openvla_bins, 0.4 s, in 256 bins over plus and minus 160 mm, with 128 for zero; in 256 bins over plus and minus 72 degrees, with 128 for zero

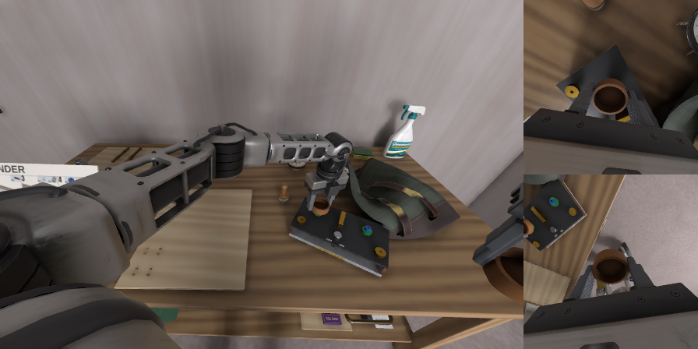R 295 113 206, 0 79 62, 64 47 -60, 57. L 185 95 598, -1 79 62, 96 -16 22, 57. Base. Head 30 38. Camera 1316, 0 -79 -62

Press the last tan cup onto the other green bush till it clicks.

128 128 128 128 128 128 109 128 129 129 128 128 128 154 128 128 128 128 128
